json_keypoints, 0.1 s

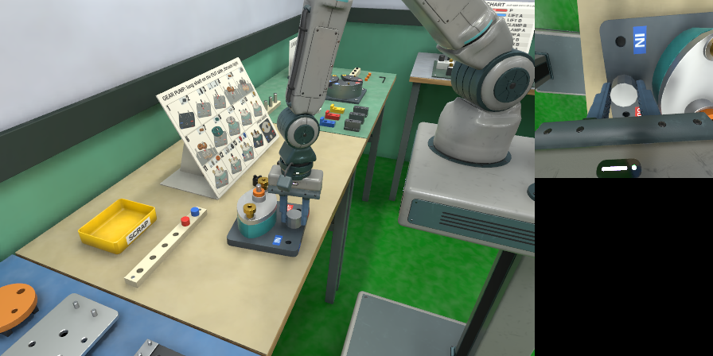R 387 206 41, 0 0 -100, 98 17 0, 34. Base. Camera 177 831 550, 34 -78 -52, -92 -40 0
{"arm": {"points": [386.9, 206.0, 160.9, 360.0, 201.2, 40.9, 413.6, 210.7, 40.9]}, "base": [0.0, 0.0, 0.000]}

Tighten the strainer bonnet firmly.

{"arm": {"points": [386.7, 206.0, 160.9, 365.3, 213.3, 40.9, 407.9, 198.7, 40.9]}, "base": [0.0, 0.1, 0.000]}
